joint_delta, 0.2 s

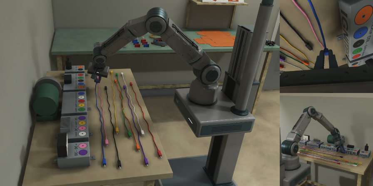R joints -2 43 -26 95 -17 36 -75, 592 -267 859, 3 -49 -87, 95 -27 18, 11. Torso joints 460. Base. Camera 714 1209 1580, -22 -85 -48, -97 22 5

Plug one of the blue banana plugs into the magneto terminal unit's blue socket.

R529450528509554510511489 B500500500
